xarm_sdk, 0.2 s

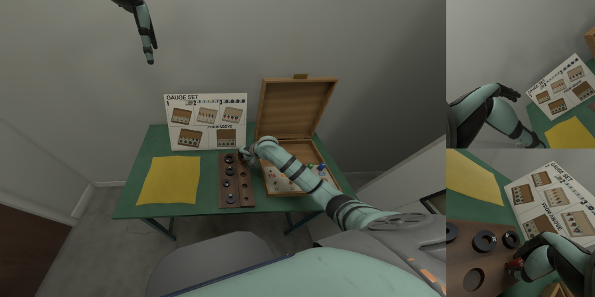R 467 -222 62, 0 0 -100, 92 38 0, 13, tips 13 25 105, 18 50 106, 3 50 106. L 486 42 544, 0 0 -100, -100 0 0, 81, tips 13 10 103, 18 -89 104, 3 -90 105. Base. Head -14 49. Camera 76 -20 657, 63 -16 -76, -25 -97 0
right.set_servo_cartesian([466.5, -221.6, 62.4, -179.9, 0.1, 112.6])
right.set_gripper_position(139)
right.move_thumb(12.6, 24.5, 104.9)
right.move_index(17.8, 50.4, 105.8)
right.move_middle(3.5, 50.2, 106.1)
left.set_servo_cartesian([486.4, 41.9, 543.9, 179.9, 0.1, -90.0])
left.set_gripper_position(850)
left.move_thumb(12.7, 10.3, 103.3)
left.move_index(17.8, -89.0, 104.3)
left.move_middle(3.4, -89.5, 105.3)
base.move(0.0, 0.0, 0.0)
head.move(-14.2, 48.7)

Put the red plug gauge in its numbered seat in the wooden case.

right.set_servo_cartesian([466.5, -221.7, 62.4, -179.9, 0.0, 112.6])
right.set_gripper_position(0)
right.move_thumb(14.7, 42.9, 98.9)
right.move_index(16.9, 39.3, 101.3)
right.move_middle(3.5, 43.6, 103.0)
left.set_servo_cartesian([486.3, 41.7, 543.9, 179.9, 0.1, -90.0])
